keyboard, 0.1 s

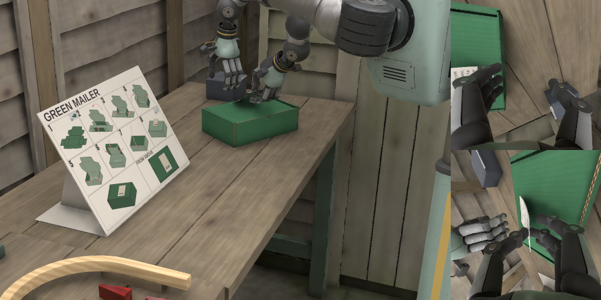R 97 562 1787, -43 70 57, 42 72 -56, 0, tips 0 -3 142, 23 25 147, 0 11 143, -23 25 147. L -9 561 1894, -11 98 14, -60 -17 78, 80, tips 0 49 145, 23 -47 147, 0 -48 147, -23 -48 147. Base. Camera 702, 0 39 92, 100 -1 0

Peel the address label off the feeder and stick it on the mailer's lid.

R> d1 f3 s1 k1 L> d10 f6 s5
